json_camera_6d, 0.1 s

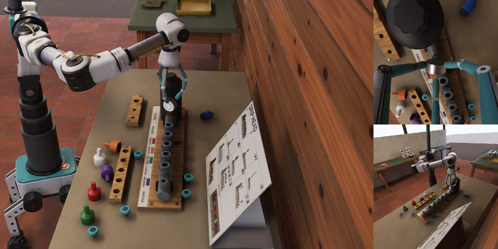R -66 -107 1657, -2 83 56, 64 44 -63, 41, tips 0 -27 200, 23 13 199, -23 13 199. Base. Camera 1024, 2 -83 -56
{"arm": {"position": [-0.066, -0.107, 1.657], "rotation": [0.766, -0.349, 0.540, 0.642, 0.442, -0.626], "gripper": 0.041, "thumb": [0.000, -0.027, 0.200], "index": [0.023, 0.013, 0.199], "middle": [-0.023, 0.013, 0.199]}, "base": [0.000, 0.000, 0.000]}

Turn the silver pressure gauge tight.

{"arm": {"position": [-0.066, -0.106, 1.657], "rotation": [0.293, -0.534, 0.793, 0.956, 0.181, -0.231], "gripper": 0.041, "thumb": [0.000, -0.027, 0.200], "index": [0.023, 0.013, 0.199], "middle": [-0.023, 0.013, 0.199]}, "base": [0.000, 0.000, 0.000]}
